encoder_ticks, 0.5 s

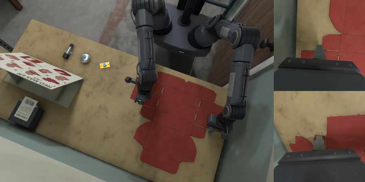R joints -22 46 -2 64 -27 60 118, 641 -68 68, 34 0 -94, -94 -1 -34, 0. L joints -9 41 -31 67 6 52 -18, 643 334 35, 34 0 -94, 0 -100 0, 0. Torso joints 343. Base. Camera 835 -18 1049, -24 -9 -97, -36 93 1
1800,2571,2022,2774,1741,2732,3386,0,1947,2511,1696,2807,2121,2642,1847,0,343,0,0,2048

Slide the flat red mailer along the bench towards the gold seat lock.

1806,2593,2010,2804,1737,2678,3404,0,1947,2511,1696,2807,2121,2643,1847,0,343,0,0,2048
